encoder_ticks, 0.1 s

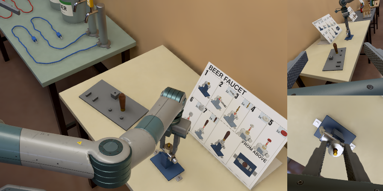R joints 92 53 -105 81 -87 76 1, 661 -439 123, 0 0 -100, 45 -89 0, 39. L joints -22 50 43 125 129 -69 122, 408 356 329, 43 -89 -15, -90 -42 -9, 128. Torso joints 807. Base. Camera 143 -991 1209, 40 55 -73, 81 -59 0
3090,2651,850,2973,1057,2915,2060,39,1798,2613,2534,3465,3519,1261,3437,128,807,0,0,2048

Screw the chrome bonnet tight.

3086,2652,858,2972,1054,2919,1655,39,1798,2614,2534,3465,3520,1261,3438,128,807,0,0,2048
